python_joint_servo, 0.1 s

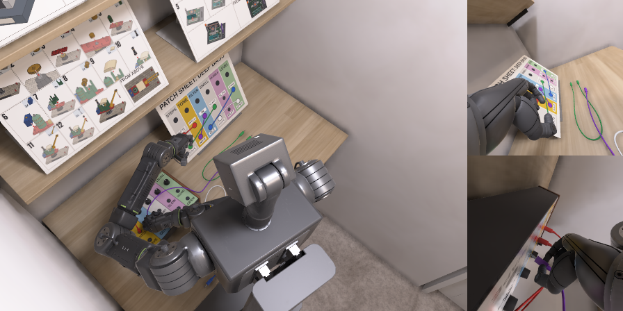R joints 19 9 -75 87 -43 -14 -10, 394 187 889, 88 34 -33, -34 94 7, 1, tips 17 29 90, 15 47 92, 5 38 53, -8 36 46, -18 36 42. L joints 43 23 -57 99 56 -53 10, 493 -62 1004, -7 -32 -95, -63 75 -21, 12, tips 14 -22 90, 14 -57 91, 5 -36 62, -9 -34 55, -18 -32 50. Torso joints 842. Base. Camera -154 258 2187, 39 -32 -86, -56 -83 6
right.servo_j([0.330, 0.163, -1.316, 1.519, -0.746, -0.248, -0.167])
right.gripper.move(0.001)
right.move_thumb(0.017, 0.029, 0.090)
right.move_index(0.015, 0.047, 0.092)
right.move_middle(0.005, 0.038, 0.053)
right.move_ring(-0.008, 0.036, 0.046)
right.move_little(-0.018, 0.036, 0.042)
left.servo_j([0.758, 0.400, -1.003, 1.723, 0.974, -0.923, 0.172])
left.gripper.move(0.012)
left.move_thumb(0.014, -0.022, 0.090)
left.move_index(0.014, -0.057, 0.091)
left.move_middle(0.005, -0.036, 0.062)
left.move_ring(-0.009, -0.034, 0.055)
left.move_little(-0.018, -0.032, 0.050)
torso.move(0.842)
base.move(0.000, 0.000, 0.000)

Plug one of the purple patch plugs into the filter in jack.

right.servo_j([0.345, 0.171, -1.330, 1.535, -0.726, -0.266, -0.171])
right.gripper.move(0.000)
right.move_thumb(0.019, 0.047, 0.080)
right.move_index(0.019, 0.029, 0.079)
right.move_ring(-0.009, 0.036, 0.047)
left.move_little(-0.018, -0.032, 0.049)
